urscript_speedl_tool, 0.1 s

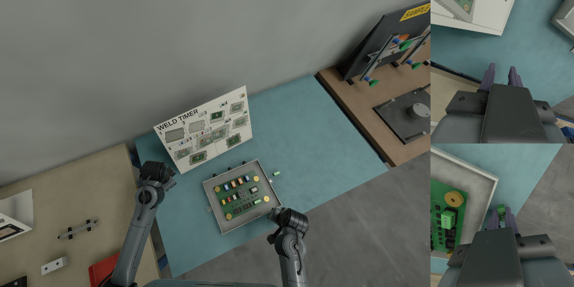R 264 841 -34, 0 100 0, 84 0 -55, 16. L -203 777 121, 0 100 0, 65 0 -76, 32. Base. Camera 1714, 0 93 36, 100 0 0

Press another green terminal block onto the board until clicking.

speedl(in_tool([0.000, 0.000, 0.000, 0.00, 0.00, 0.00]), a=5) # right
rq_move(236) # right
speedl(in_tool([0.000, 0.000, 0.000, 0.00, 0.00, 0.00]), a=5) # left
rq_move(169) # left
set_base([0.000, 0.000, 0.00])
